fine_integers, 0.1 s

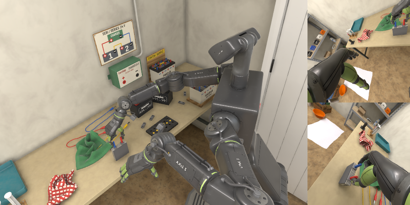R 592 157 133, -1 0 -100, 44 90 -1, 35, tips 15 11 124, 15 77 125, 6 44 64, -10 41 57, -22 41 52. L 299 401 304, -1 1 -100, -96 -29 1, 96, tips 15 12 123, 21 -106 124, 4 -106 125, -13 -107 122, -28 -104 102. Base. Camera -21 816 1040, 37 -70 -61, -91 -40 -10
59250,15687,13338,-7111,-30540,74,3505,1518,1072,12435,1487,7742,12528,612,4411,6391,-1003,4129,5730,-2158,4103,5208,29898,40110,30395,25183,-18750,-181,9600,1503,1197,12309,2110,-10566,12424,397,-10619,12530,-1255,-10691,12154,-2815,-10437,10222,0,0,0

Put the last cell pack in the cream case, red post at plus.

59332,15636,14181,-7126,-30542,56,2045,1654,3559,12035,1768,5135,11926,612,4450,6334,-1007,4138,5721,-2136,4138,5170,29869,40074,30416,25196,-18763,-185,9600,1500,1195,12309,2112,-10563,12424,396,-10617,12530,-1257,-10692,12153,-2817,-10435,10224,0,3,1
